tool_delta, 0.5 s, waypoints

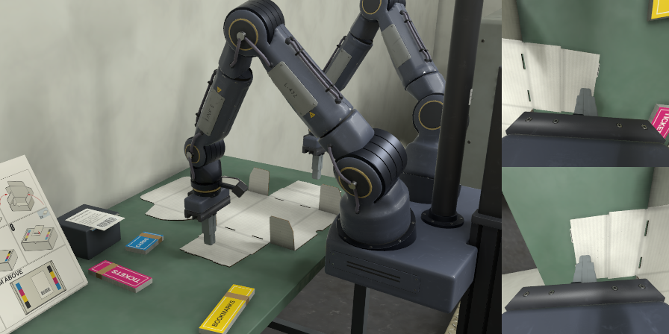R 199 658 1736, -3 100 -5, -57 -6 -82, 0. L -88 659 1315, 3 100 5, -55 6 -83, 0. Base. Camera 1483, 0 34 94, 100 -1 0

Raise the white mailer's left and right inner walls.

R500499506500500500540 L499499505500500501540 B501500500
